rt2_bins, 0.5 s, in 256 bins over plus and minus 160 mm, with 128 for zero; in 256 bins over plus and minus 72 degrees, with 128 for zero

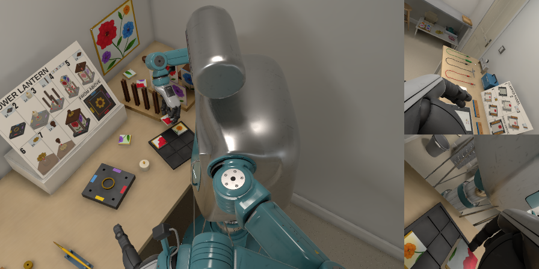R 225 -278 121, 22 16 -96, -59 81 0, 28, tips 15 16 124, 15 75 125, 6 45 63. L 317 429 575, 69 -64 -33, -55 -76 34, 96, tips 15 12 123, 21 -106 124, 4 -106 125. Base. Camera 136 687 1279, -2 -60 -80, -100 6 -2

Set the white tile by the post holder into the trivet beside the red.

0 127 128 99 128 128 129 219 128 128 128 128 128 128 128 128 128 128 128 128 128 128 128 0 128 128 128 128 128 128 128 128 128 128 128 128
